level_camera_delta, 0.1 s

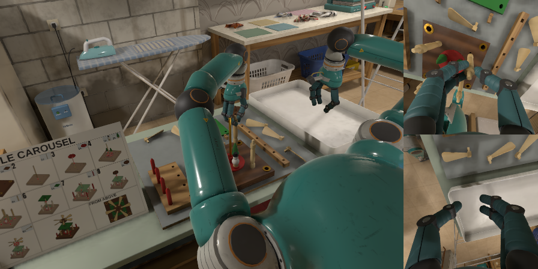R 387 469 847, -1 99 15, -32 -14 94, 32, tips 0 -25 145, 12 24 146, -12 24 147. L 82 498 832, -1 100 2, 76 0 65, 8, tips 0 14 145, 12 -11 146, -12 -11 146. Base. Camera 671, -4 55 83, 100 8 0

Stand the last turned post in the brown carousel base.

R500500500500500500501t500500500i500500500m500501500 L501513499500500500492t500491496i500508497m500507497 B500500500
